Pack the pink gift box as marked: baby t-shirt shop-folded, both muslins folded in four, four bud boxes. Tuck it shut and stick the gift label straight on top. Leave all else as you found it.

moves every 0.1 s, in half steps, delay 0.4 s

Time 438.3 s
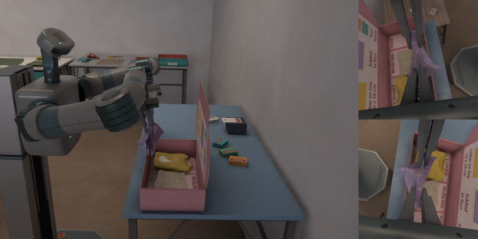C520 R476635567516594529599483501013e462577462 L476634585516586452402517499003e463591700

R549504472500500487500 L549504472500500487500
R549504472501500486500 L549506472501500486500
R550506475501500486500 L548506474501500486500
R550508475501500486500 L550508475499498484500
R550510478498500486500e492516484 L551510476499498484500e516510479
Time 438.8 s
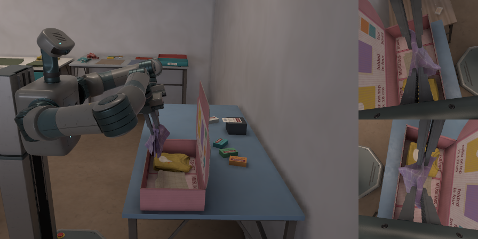C520 R483635562522593529597477501013e461579458 L483634580521585452403523499003e466592696

R550512478499500484500e492516484 L552512479499500484500e512510481
R552512479499500484500 L552512479499500484500
R552514482499500484500 L552514482499500484500
R551516484499500484500 L552516482499500484500
R552520485501500483500 L551518486501500483500
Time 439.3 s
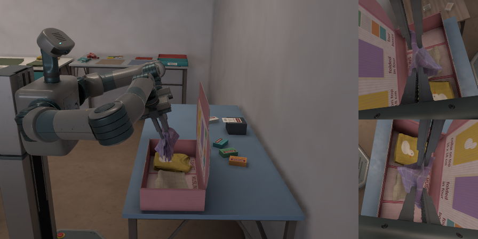C520 R494637557531590530595468501013e459584454 L494636575529583452405532499003e470594690

R551520486501500483500 L550520488499500482500
R550522491501500483500 L550522491499500482500
R548526494499500484500 L548526494499500484500
R544530499499500484500 L546530500499500484500
R542534502499500484500e509528505 L542534502499498484500
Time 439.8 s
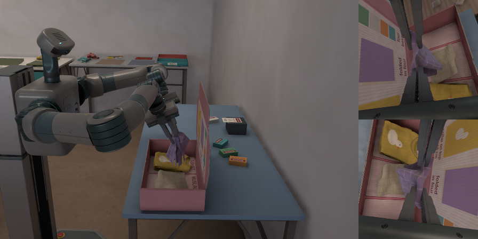C520 R505640553540587530591458501013e458588451 L505640571537580452409542499003e472597687

R536538503501500486500 L538538504499500484500
R533540503501500486500 L533542503500500487500
R524544501500500487500 L526546502500500487500e500536503
R519548502500500490500 L519548502500500490500
R512546501499500492500 L512546501499498492500
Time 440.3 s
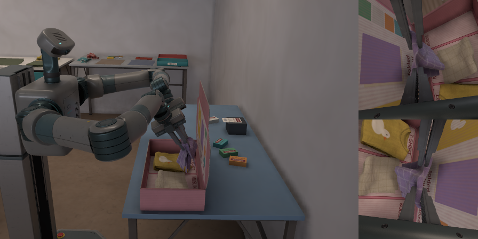C520 R516646552549582530585448501013e459594450 L515646569546575452415552499003e474603686

R506542502 L506542502499500494500
R502532501501500496500 L502532501
R499522502 L499522502
L499510502501500498500
R497504500
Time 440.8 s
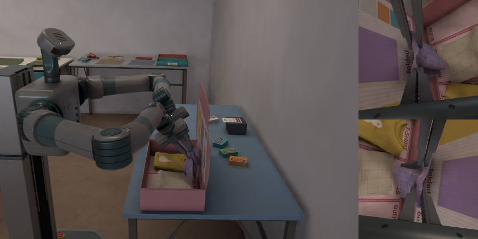C520 R521656552556577530581441501013e460601451 L521655570552571452419559499003e474610686

L497500500
hold
hold
hold
hold
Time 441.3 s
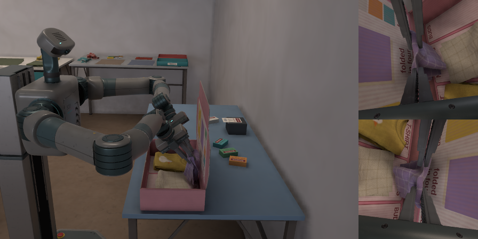C520 R522661552557576530580440501013e460605450 L522660570553570452420560499003e473614686

L498498503
R498496503
hold
hold
hold
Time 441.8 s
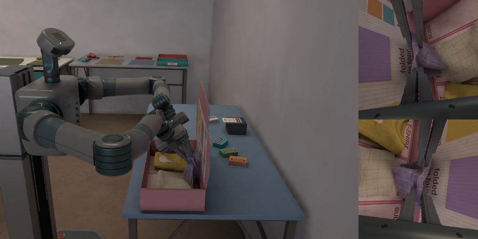C520 R522661552557576530580440501013e460605450 L522660570553570452420560499003e474614686

hold
hold
hold
hold
hold
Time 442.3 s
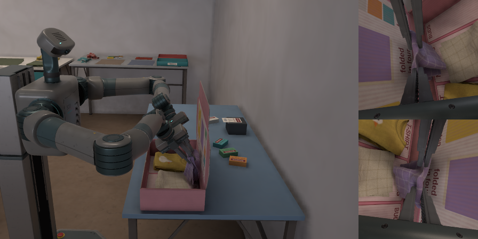C520 R522661553557576530580440501013e460605451 L522660570553570452420560499003e473614686

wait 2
R497500498 L497500500
R496502495 L495502496
R495506491499500502500 L495506491
R493512487 L493510487499500502500
R489516484500500503500 L489516484500500503500
R485522483499500504500 L487522485499500504500
R480522490499500507500e493504489 L480524490499500507500
R474522495500500510500e496500495 L475522496500500510500
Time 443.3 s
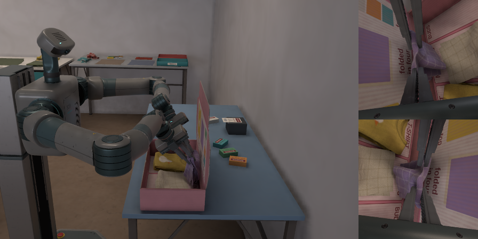C520 R521662552557576530580440501013e460605450 L521661569553570452420560499003e474615686

R470520502500500513500 L469520501500500510500
R466518504500500513500 L466518504501500511500
R465518506500500513500 L465518506500500513500
R465518506499500512500 L467518507500500513500
R465520506499500514500 L467520507500500513500
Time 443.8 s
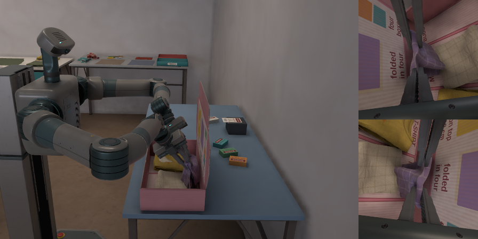C520 R518666549554579530583444501013e458606448 L518666567550572452417556499003e475617683

R466520504499500514500 L468520505499500514500
R468522505501500516500 L466520504501500516500
R468522505501500516500 L466520504499500517500
R468522505499500517500 L466522504501500516500e499502504
R468520505499500517500e505500506 L468522505499500517500e499500502
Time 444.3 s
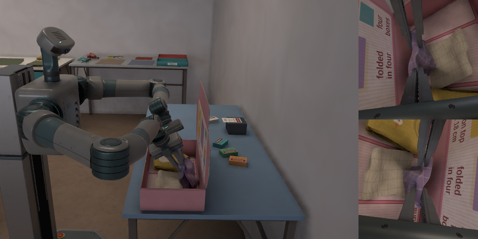C520 R511670550546584530587452501013e458607448 L511670568543576452413549499003e474619684

R468522505499500517500 L468522505499500517500e499504502
R468522505499500517500 L468520505499500517500
R468524505501500518500 L468522505501500518500
R469522504501500518500 L468524505501500518500
R469522504500500520500 L469524504500500520500
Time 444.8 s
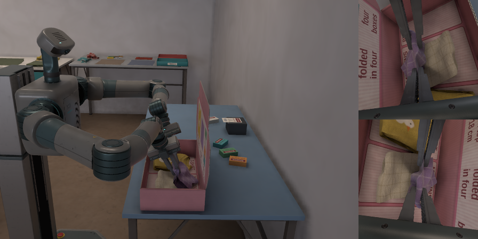C520 R505675551536588530593462501013e459608449 L505675568534581452408538499003e473620685

R468522505500498520500 L469524504500500520500
R466522504498498519500 L468522505500500520500
R468522503499500517500 L466522504501500518500
R469520501499500517500 L468518503499500517500
R472516501501500516500 L472516501499500514500
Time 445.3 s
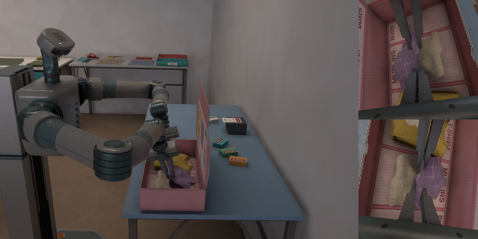C520 R499681552524592530597475501013e460609450 L499680569523585452403525499003e473621686

R477512500500500513500 L479512501499500512500
R484508501 L484508501501500508500
R490502500
R494500501 L494500501
hold
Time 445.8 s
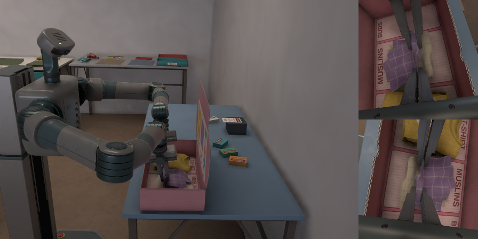C520 R493685552512595530599487501013e461611451 L493684570512587452401513499003e472624686

hold
R497498500500500500510
R497498500500500500507
R497498500500500500513 L497498500
R498496499497500500500
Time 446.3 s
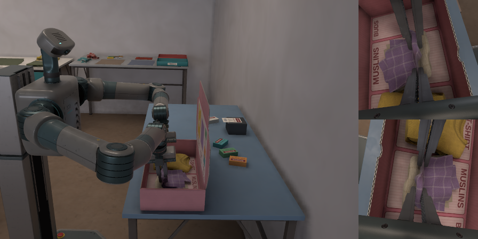C520 R492686552510595530599489501013e461612451 L492685570510587452401511499003e472625686

R498496496496500499500
R499498492490502500500
R498500486484502501500e514478518
R499500482482502501500e517476523
R499500479483502499500
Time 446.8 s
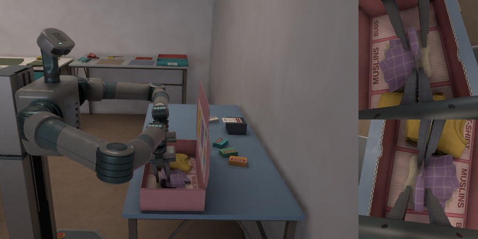C520 R492686552510595529599489501036e461611451 L492685570510587452401511499003e472625686

R499498482486502499500
R498500483488500499500
R499498489493500499500
R499500492494500501500
R498498496
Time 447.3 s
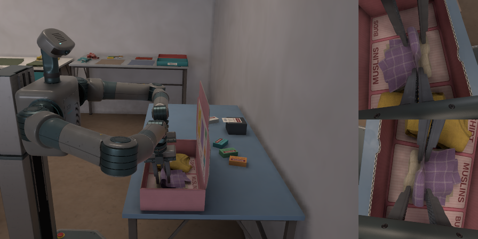C520 R492686549510598519599490501036e463608454 L492685570510587452401511499003e472625686

hold
hold
R497498500500500500484
hold
hold
